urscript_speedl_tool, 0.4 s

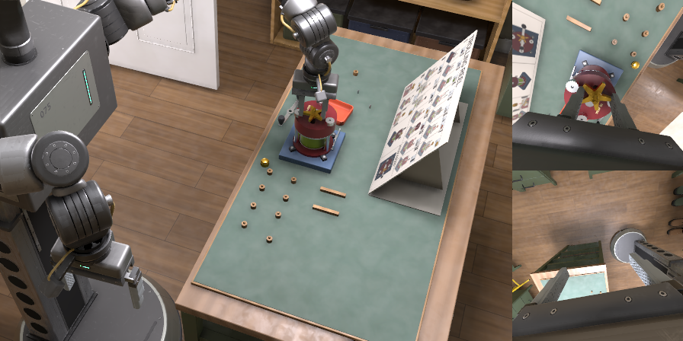R -232 960 570, 0 100 0, -96 0 27, 110. L 165 1238 1272, 0 100 0, -99 0 17, 47. Base. Camera 1418, 1 76 65, 100 -2 0

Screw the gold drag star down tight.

speedl(in_tool([0.000, 0.000, 0.000, 0.00, 0.00, 0.00]), a=5) # right
rq_move(0) # right
speedl(in_tool([-0.008, -0.003, 0.000, 0.00, 0.01, 2.16]), a=5) # left
rq_move(170) # left
set_base([0.000, 0.000, 0.000])
